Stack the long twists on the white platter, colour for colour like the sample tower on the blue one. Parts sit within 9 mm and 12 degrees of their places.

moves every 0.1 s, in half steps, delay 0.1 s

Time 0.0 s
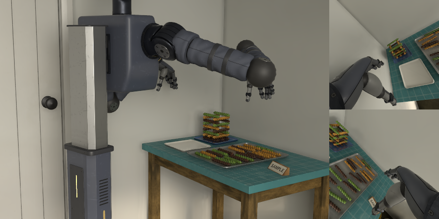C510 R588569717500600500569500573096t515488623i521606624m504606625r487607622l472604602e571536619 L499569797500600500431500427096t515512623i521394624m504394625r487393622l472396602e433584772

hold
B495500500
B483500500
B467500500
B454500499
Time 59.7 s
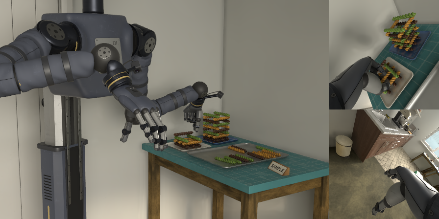C510 R483569525500600500582500443096t515488623i521606624m504606625r487607622l472604602e384536525 L537616780499600501510501401010t515471624i515435626m507458571r490460563l479461558e466589726

L577514408498554500500m500499502r500500502
L577516410500554500500r500500502
L575518410500554498500r500500502e508500501
L575522410498556498500m500500501e513498507
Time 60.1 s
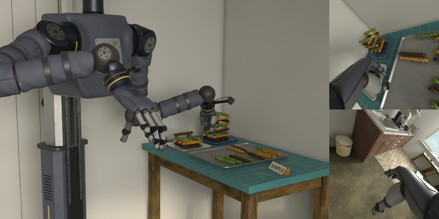C510 R483570525500600500582500443096t515488623i521606624m504606625r487607622l472604602e384536525 L553619760499600501470501405011t515471624i515435626m507457573r490460565l478461559e468589725

L574524412498556500500e519498508
L568528419500554500500e521496508
L561532427500552498500e519494512
L547532443498548498500
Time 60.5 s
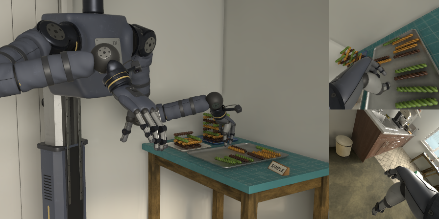C510 R483569525500600500582500443096t515488623i521606624m504606625r487607622l472604602e384536525 L568625741499600501434500425010t515471624i515435626m507457574r490460566l478461559e472589727

L532528463498538498500
L516518482498522498500
hold
hold
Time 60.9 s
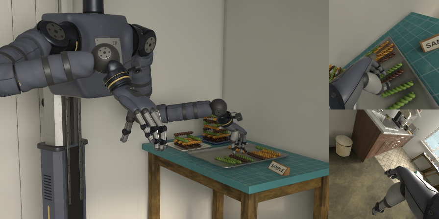C510 R483570525500600500582500443096t515488623i521606624m504606625r487607622l472604602e384536525 L574630734500600500418500442010t515471624i515435626m507457574r490460566l478461559e473588729

hold
L500512502
L502524502
L502524500
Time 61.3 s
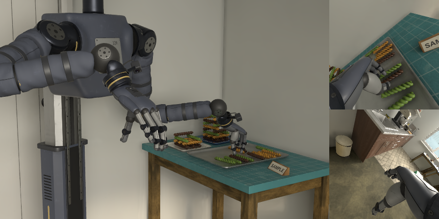C510 R483570524500600500582500443096t515488623i521606624m504606625r487607622l472604602e384536525 L574631734500600500418500442010t515471624i515435626m507457574r490460566l478461559e473588728

L500518500
L500514502
L502512504t500496500i500505500
L502508502t500495500i500506500
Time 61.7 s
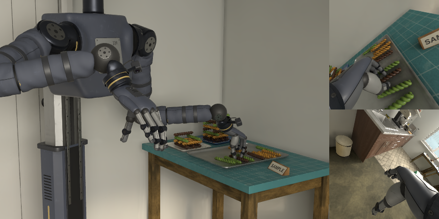C510 R483570525500600500582500443096t515488623i521606624m504606625r487607622l472604602e384536525 L574635734500600500418500442010t515471624i515435626m507457574r490460566l478461559e473588728

Lt500495500i500506500
Lt500495500i501507500
L500500500500500502500t500499499i500503499
L500486500t500495498i501507497m500500499r500500499
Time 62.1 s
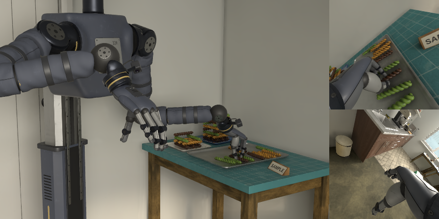C510 R483570524500600500582500443096t515488623i521606624m504606625r487607622l472604602e384536525 L575635734501600500419500442004t515467625i515440627m507457574r490460566l478461559e474588728

L498470502500498500500t501490497i502510496m500500497r500500497l501500497
L485458516500484500500t502487496i502512496
L471454531500468500500m500500497r500500497
L457458549500456500500m500500497r500500497l501499498
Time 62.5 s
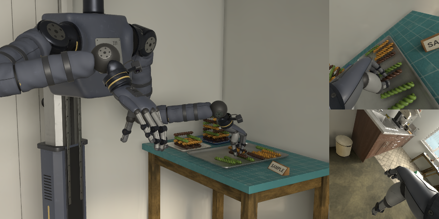C510 R483570525500600500582500443096t515488623i521606624m504606625r487607622l472604602e384536525 L573629737500600500423500436002t515466624i516441625m507457571r490460563l479461557e473588727

L446464562500450500500m500500497l501499498e483504490
L439470569500446502500t501489497m500500497r500500497l500500498e483504492
L437476569500444502500m500500497l500500498e489504489
L437480571500444502500m500500497r500499497l500500498
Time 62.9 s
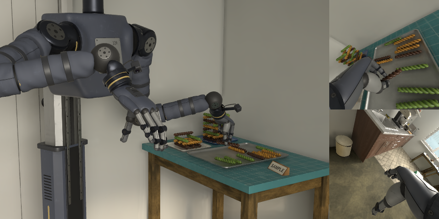C510 R483570525500600500582500443096t515488623i521606624m504606625r487607622l472604602e384536525 L561621750500600500453500412002t515466624i516441625m507457568r490460560l479460554e469589725

L437482571502446502500
L437484571502446500500m500500497r500499498l500499498
L437488573500446500500
L435492573500446502500e509500505
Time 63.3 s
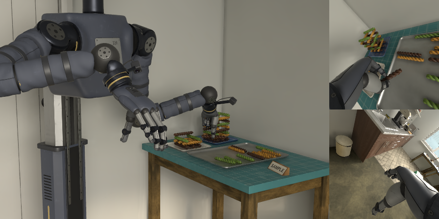C510 R483570524500600500582500443096t515488623i521606624m504606625r487607622l472604602e384536525 L547617766501600500492500400003t515466624i516441625m507456564r490459557l478459552e469590722

L437492571500446502500m500499499r500499499l500499499e511498509
L440494566500446502500e517496508
L446500562500446502500e521496508
L457506549502452502500i502511496r500499499
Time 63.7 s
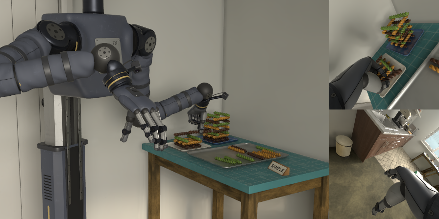C510 R483569525500600500582500443096t515488623i521606624m504606625r487607622l472604602e384536525 L534616781500600499532499405003t515466624i516441625m507456563r490458556l478458551e472590724

L469510533502462500500
L486506518500478500500
hold
hold
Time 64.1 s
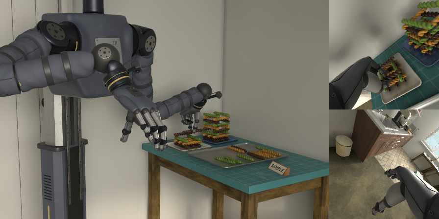C510 R483570525500600500582500443096t515488623i521606624m504606625r487607622l472604602e384536525 L529618787500600500554499416003t515466624i516441625m507455563r490457556l478458551e475589724

L498500500
L498502500
L500518500
L500532500
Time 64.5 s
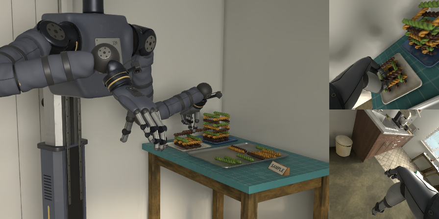C510 R483570525500600500582500443096t515488623i521606624m504606625r487607622l472604602e384536525 L528618787500600500553500415003t515466624i516441625m507455563r490457556l478458551e475590724

L500530500
L500520500502500500500t502491498i501508498
L500512498t500497499i500503499
L500506500t500501500i500499500
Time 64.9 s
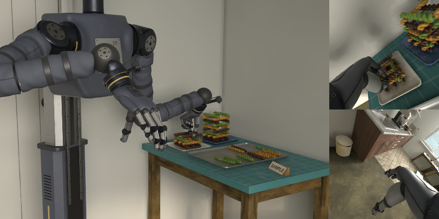C510 R483569525500600500582500443096t515488623i521606624m504606625r487607622l472604602e384536525 L528624787500600500553500415003t515466624i516441626m507455563r490457556l478458551e474590722

L500502500t500502500i500498500
L500498500t500503500i500497500
L500482500t500504500i500497500
L504466500500502500500t500503500m500500501r500500501l500500501
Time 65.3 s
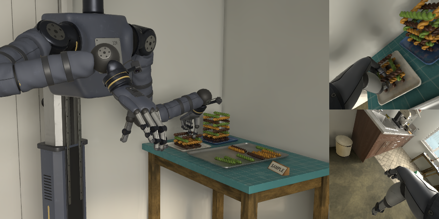C510 R483570525500600500582500443096t515488623i521606624m504606625r487607622l472604602e384536525 L528623787500600500553500415008t515470624i516438626m507455563r490457556l478458551e475590723

L527456491500516500500i499498500m500500504r500500503l500502504
L556456480500532500500m500501504r500501504l500501503e512490523
L588472471500546500500m499501507r500502507l501502505e523490524
L609492465500552500500m499500505r500501504l500500503e534490517
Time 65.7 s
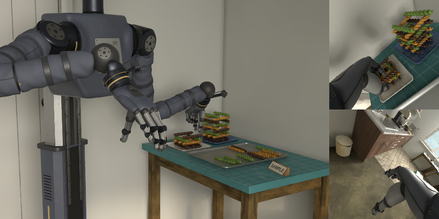C510 R483570525500600500582500443096t515488623i521606624m504606625r487607622l472604602e384536525 L540614783500600501534501406010t515471624i515435626m507457568r490459560l478460555e477589726

L619508460500556500500m499499504r499499503l500500503e539490512
L621514460500556500500m500500502r500500502l500500502e541488512
L619520460500556500500m500500503r500500502
L619522460498556498500l501500501
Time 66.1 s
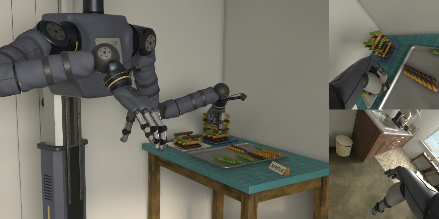C510 R483569525500600500582500443096t515488623i521606624m504606625r487607622l472604602e384536525 L565617774499600501493501400011t515471624i515435626m506457572r490459564l478460558e487586729

L619526460498556498500m500500502r500501501l501500501
L619526462500556498500r500501501
L619528462500556498500r500501501l500501501
L617530460500558498500
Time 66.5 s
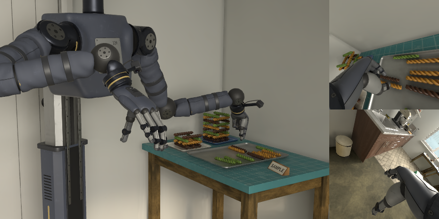C510 R483570525500600500582500443096t515488623i521606624m504606625r487607622l472604602e384536525 L591623766499600501453500412011t515471624i515435626m506457574r490460566l479461559e500582730

L611530463498558498500
L601526466498556498500
L580520474500548496500
L558516480500540496500
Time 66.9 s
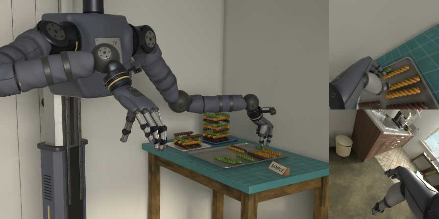C510 R483570525500600500582500443096t515488623i521606624m504606625r487607622l472604602e384536525 L612628758499600501422500437011t515471624i515435626m506457574r490460566l478461560e513574730

L531508489500524498500
hold
L500500500
hold
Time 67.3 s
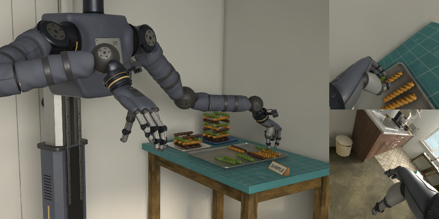C510 R483570525500600500582500443096t515488623i521606624m504606625r487607622l472604602e384536525 L616629757500600501416500446011t515471624i515435626m506457574r490460566l478461560e516572730

L500504500
L500516498498498500500
L500526498498496498500
L500528498
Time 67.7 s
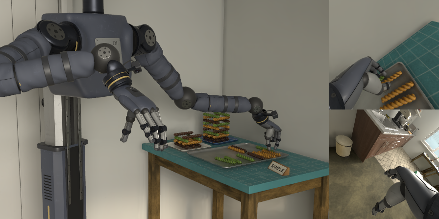C510 R483570525500600500582500443096t515488623i521606624m504606625r487607622l472604602e384536525 L616632757500600500417500445011t515471624i515435626m506457574r490460566l478461560e517572729

L500524498t500496500i501505500
L500514500t500495500i501506500
L500506500t500495500i501506500
Lt500495500i500506500
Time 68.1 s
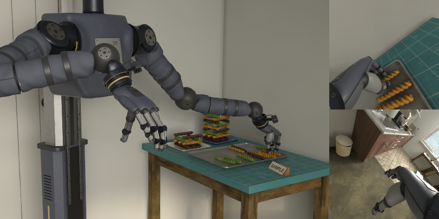C510 R483569525500600500582500443096t515488623i521606624m504606625r487607622l472604602e384536525 L616636756501600500417501444005t515468625i516439626m506457574r490460566l478461560e518572728

L498502500t500498499i500504499
L498488500t501494498i501508497m500500499r500500499l501500499
L494470503t501490496i502511495m500500497r500500497l501500497
L473454515t501488496i502511496
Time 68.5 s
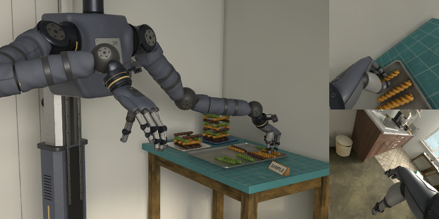C510 R483570525500600500582500443096t515488623i521606624m504606625r487607622l472604602e384536525 L616633756501600500417500444003t515467624i516442625m506456573r490460565l479461558e516573729

L446450528t501488496m500500497r500500497l501500497
L415456539m500500497r500500497l501499497e413514555
L398462548m500500497e397512557
L389470553500502502500t501489497m500500497r500500497l500500498
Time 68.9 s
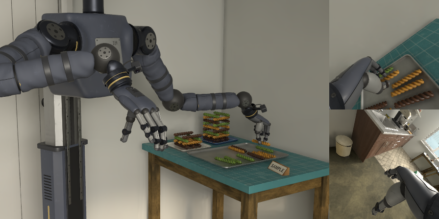C510 R483570525500600500582500443096t515488623i521606624m504606625r487607622l472604602e384536525 L599623765501600500417501444002t515466624i516442625m506456569r490460561l479460555e499576740

L387476554m500500497r500500497l500500498
L387478556
L387480556m500500497r500499498l500499498
L387482556
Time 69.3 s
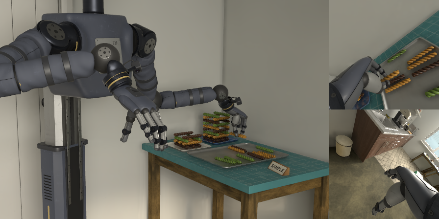C510 R483570525500600500582500443096t515488623i521606624m504606625r487607622l472604602e384536525 L575618777501600500416501445002t515466624i516442625m507456566r491460558l479460552e476576746

L387484556498502500500
L387486556m500499498r499499499l500499499
L389488553
L395490551
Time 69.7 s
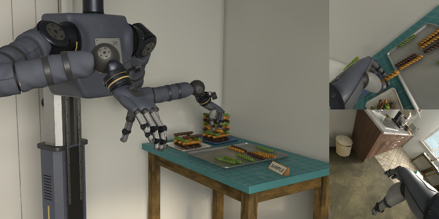C510 R483569525500600500582500443096t515488623i521606624m504606625r487607622l472604602e384536525 L551615789501600500416500446003t515466624i516442625m507455563r490459557l478459551e455572748

L404492546r500498499l500499500
L421496536
L443500528
L471500515
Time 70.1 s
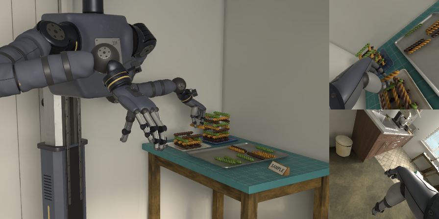C510 R483569525500600500582500443096t515488623i521606624m504606625r487607622l472604602e384536525 L533614797501600500416500446003t515466624i516442625m507455563r490457556l478458551e442568748

L492502505
hold
L500500500
L500498500502502500500
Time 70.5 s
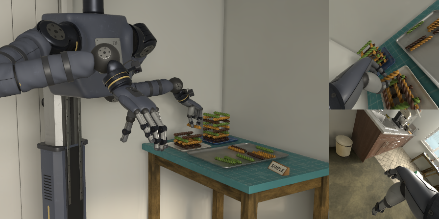C510 R483570525500600500582500443096t515488623i521606624m504606625r487607622l472604602e384536525 L532614798500600499416500446003t515466624i516442625m507455563r490457556l478458551e441568747

hold
L500510500
L500528498
L500534498
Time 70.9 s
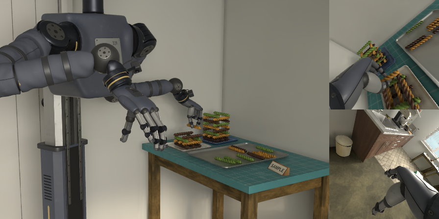C510 R483570525500600500582500443096t515488623i521606624m504606625r487607622l472604602e384536525 L532616798501600500415501447003t515466624i516442625m507455563r490457556l478458551e441568747

L500526500
L500516500t501494498i501506498
L500508500t500499500i500501500
Lt500502500i500498500
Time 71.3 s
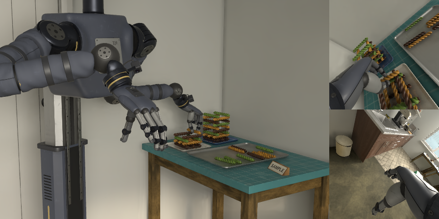C510 R483569525500600500582500443096t515488623i521606624m504606625r487607622l472604602e384536525 L532620798501600500416501446004t515467624i516441626m507455563r490457556l478458551e442570746

Lt500503500i500497500
L500492500t500504500i499496500
L500474500
L510458495t500501500i499497500m500502503r500501504l501502502
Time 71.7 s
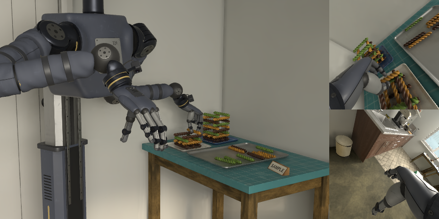C510 R483570525500600500582500443096t515488623i521606624m504606625r487607622l472604602e384536525 L532618798501600500416501446010t515471624i515437626m507455563r490457556l478458551e441569746

L529454485500502500500m500502505l500501503
L551470471m500501507r500502507l501502505
L574498456l500501504
L587520449500502500500r500499503
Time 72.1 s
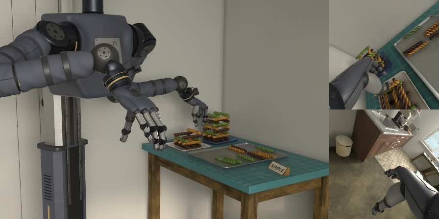C510 R483569525500600500582500443096t515488623i521606624m504606625r487607622l472604602e384536525 L542612792501600500415501447010t515471624i515435626m507457570r490459563l479460556e448570748

L589532449m500500502r500500502l500500502
L587540449500502500500m500500502r500500502
L585544449500502500500m500500502r500501502l500500502
L580544452500504500500m499500502
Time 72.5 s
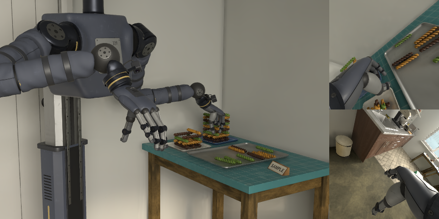C510 R483569525500600500582500443096t515488623i521606624m504606625r487607622l472604602e384536525 L561620780500600500414500449010t515471624i515435626m507457572r490459565l478460558e463576746

L574544456m499500502
L562538462500502500500m500499502
L549528471l501501501
L530518481
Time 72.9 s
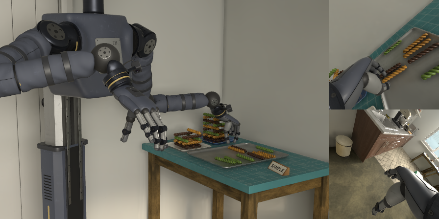C510 R483570525500600500582500443096t515488623i521606624m504606625r487607622l472604602e384536525 L575629772500600500413500450010t515471624i515435626m506456574r490459566l478461559e475580742

L513506493
Lt500501500
hold
hold
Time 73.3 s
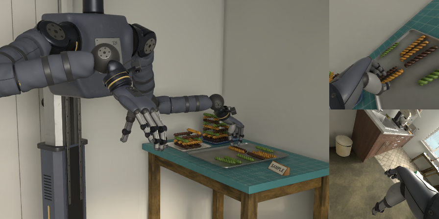C510 R483570525500600500582500443096t515488623i521606624m504606625r487607622l472604602e384536525 L577630771500600500413500450011t515471624i515435626m507456574r490460566l479461560e477580742

L500514500500502500500
L500524500
L502524500
L504516502
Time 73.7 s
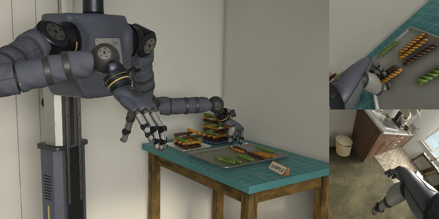C510 R483570525500600500582500443096t515488623i521606624m504606625r487607622l472604602e384536525 L577633771500600500413500451011t515472624i515435626m507456574r490460566l479461560e478580741

L504514502
L504512502t500496500i500505500
L502508502i501506500
Lt501496500i501506500
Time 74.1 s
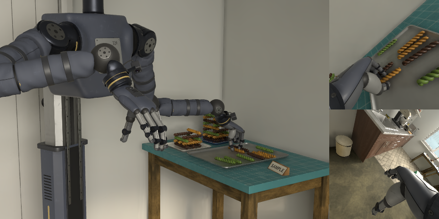C510 R483570525500600500582500443096t515488623i521606624m504606625r487607622l472604602e384536525 L578636771500600500413500451007t515469624i515438626m507456574r490460566l479461560e479581741

L498504500t500496500i501506500
L498500500t500499500i500503499
L498486500t501497499i501505498m500500499l500500499
L498466500t501492498i502509497m500500497r500500498l500500498
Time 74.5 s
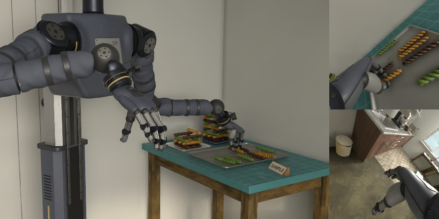C510 R483570525500600500582500443096t515488623i521606624m504606625r487607622l472604602e384536525 L578635771500600500413500451005t515468624i516441626m507456574r490460566l479461560e478580741

L490444503t501488496i502511496r500500497l501500497
L475432507m500500497
L447430515500498500500i501511496m500500497r500500497l501499497
L422434522t501489497m500500497r500500497
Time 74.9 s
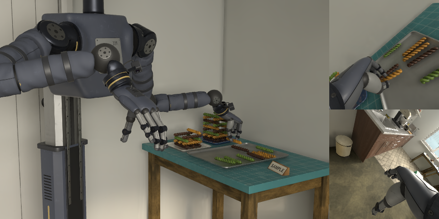C510 R483570525500600500582500443096t515488623i521606624m504606625r487607622l472604602e384536525 L572621773500600501413500450003t515467624i516442625m507456570r490460563l479461556e472578744

L406448528498498500500m500500497l500500498e413478517
L399464530498498500500m500500497r500500497l500500498
L395476531
L395482531500498500500m500500497r500499497l500499498
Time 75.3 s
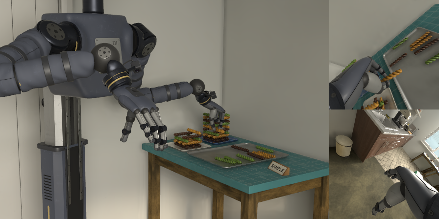C510 R483569525500600500582500443096t515488623i521606624m504606625r487607622l472604602e384536525 L550612779501600500414500449003t515467624i516442625m507456567r491460559l479460554e452574746

L393490531
L393498531500498502500m500500497l500499498
L399504530r499499499
L408508527500498500500
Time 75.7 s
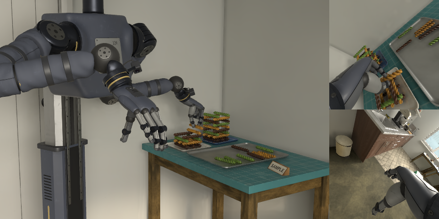C510 R483570525500600500582500443096t515488623i521606624m504606625r487607622l472604602e384536525 L528611786500600500415500448003t515467624i516442625m507456564r490459557l479459552e434568742

L428512521
L449514513498498500500m500499499r500499499l500499499
L475510509
L492504503
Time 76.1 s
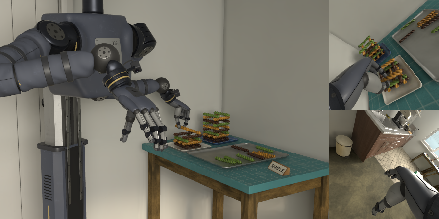C510 R483570525500600500582500443096t515488623i521606624m504606625r487607622l472604602e384536525 L516614790501600500415500447004t515467624i516442625m507455563r490458556l478458551e426565738

L500502500
hold
hold
hold
L500518500
